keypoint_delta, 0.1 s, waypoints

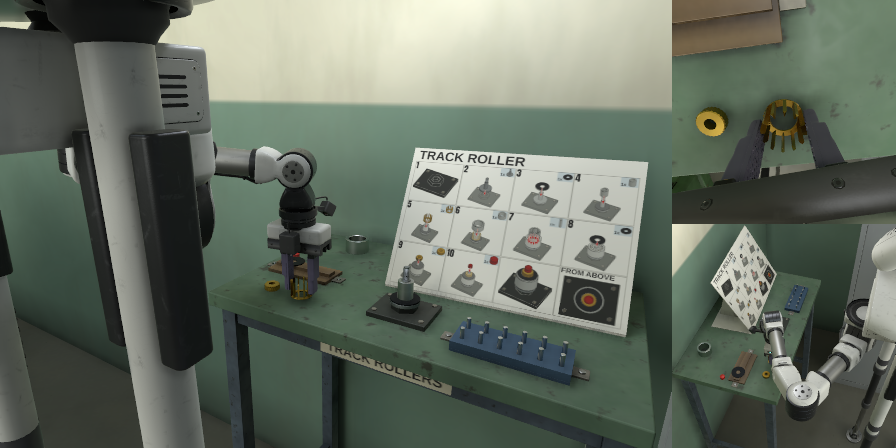R -66 358 793, 1 100 1, 91 -1 -43, 40. Base. Camera 387, 0 29 96, 100 0 0

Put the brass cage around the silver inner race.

R504436498511500495489500506 B500500500
